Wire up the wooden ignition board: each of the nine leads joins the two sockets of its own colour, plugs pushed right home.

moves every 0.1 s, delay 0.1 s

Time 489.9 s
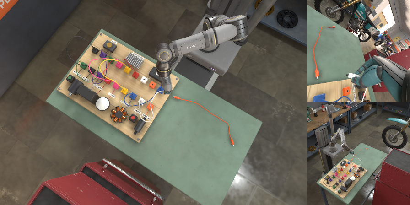C576 R516747325489599497520500402000t513531604i513550605m505538553e587692371

R452502551494500525500t504517493i503483493
R452503551495499526500t504519492i503481492
R455512548495500526500t503520492e490493513
R460527542495500526500t502518493i500482492e486493512
R470543532494500525500t504515494e484495510
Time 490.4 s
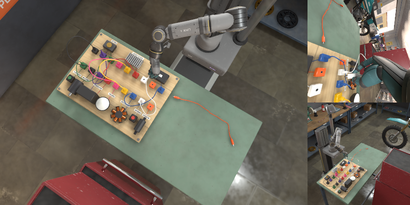C576 R497748345455589490521499402000t512533604i521549606m505538553e586687378

R483555519495499524500t508516493i498481491e482497505
R493557510496500521500t507519492e483503496
R498553505498500516500e484509485
R500542503499501510500t501520491
R500529501i503481492
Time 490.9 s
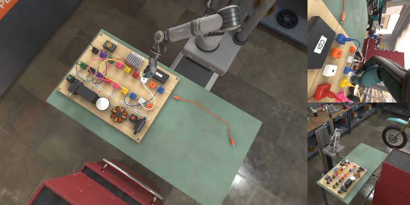C576 R491768351432572485521500402000t518531604i514550605m505538553e579687379

R500518501500500502500t499514495i502487495
R500510500t498508497i500491497
hold
R499503500
hold
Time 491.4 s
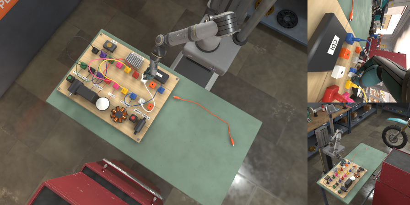C576 R491774351430570485521500402001t516530604i513550605m505538553e576690374

hold
hold
hold
R500502499503500503500
R500505499506500505500
R500507499506500505500
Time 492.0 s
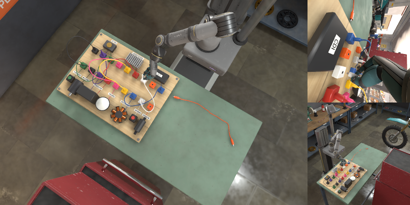C576 R490775351429569486521502402001t516530604i513550605m505538553e576690374

R500508500t499509497
R500508500502500501500
R499507500
R499506500
R499505501500499500500
